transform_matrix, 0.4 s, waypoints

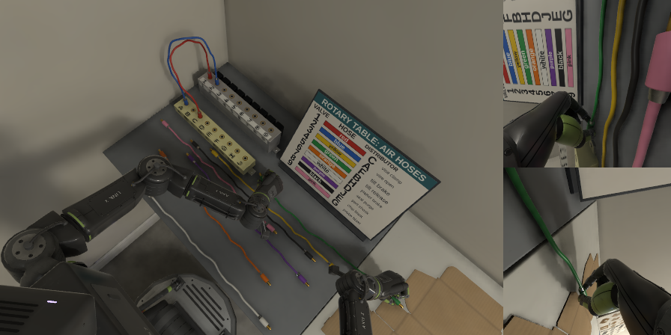R 608 -451 26, -3 -73 -69, 100 -5 0, 1, tips 17 36 124, 17 59 126, 6 45 63, -10 43 56, -22 42 51. L 613 86 13, 27 68 -68, -94 35 -1, 3, tips 14 -33 125, 15 -60 127, 7 -43 74, -10 -40 66, -22 -39 60. Base. Camera 276 -168 1034, 30 28 -91, 70 -71 1
right matrix: 0.033 0.999 -0.031 0.608 0.686 -0.045 -0.727 -0.451 -0.727 0.002 -0.686 0.026; gripper: 0.001; thumb: 0.017 0.036 0.124; index: 0.017 0.059 0.126; middle: 0.006 0.045 0.063; ring: -0.010 0.043 0.056; little: -0.022 0.042 0.051
left matrix: -0.234 -0.935 0.265 0.613 -0.638 0.353 0.685 0.086 -0.734 -0.009 -0.679 0.013; gripper: 0.003; thumb: 0.014 -0.033 0.125; index: 0.015 -0.060 0.127; middle: 0.007 -0.043 0.074; ring: -0.010 -0.040 0.066; little: -0.022 -0.039 0.060
base: 0.000 0.000 0.000

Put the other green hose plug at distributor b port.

right matrix: 0.030 0.999 -0.034 0.607 0.687 -0.045 -0.725 -0.451 -0.726 -0.002 -0.688 0.027; gripper: 0.000; thumb: 0.019 0.053 0.118; index: 0.019 0.041 0.119
left matrix: -0.236 -0.938 0.255 0.610 -0.634 0.347 0.691 0.082 -0.737 0.001 -0.676 0.012; gripper: 0.000; thumb: 0.020 -0.072 0.105; index: 0.023 -0.021 0.103; middle: 0.007 -0.043 0.071; ring: -0.010 -0.040 0.063; little: -0.021 -0.039 0.057
